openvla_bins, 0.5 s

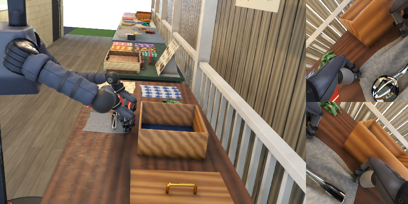R -134 135 1607, -7 94 33, 99 2 15, 0, tips 14 40 125, 24 47 125, 7 50 126, -10 43 56, -22 42 51. L -137 66 1803, -7 94 33, -99 -10 9, 0, tips 13 -49 123, 21 -51 126, 4 -47 125, -12 -47 122, -28 -49 109. Base. Camera 686, 8 -94 -33

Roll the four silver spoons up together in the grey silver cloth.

126 114 123 128 128 128 0 128 128 128 128 128 128 128 128 128 128 128 128 128 128 128 126 114 123 128 127 129 1 128 128 128 128 128 128 128 128 128 128 128 128 128 128 128 128 128 128
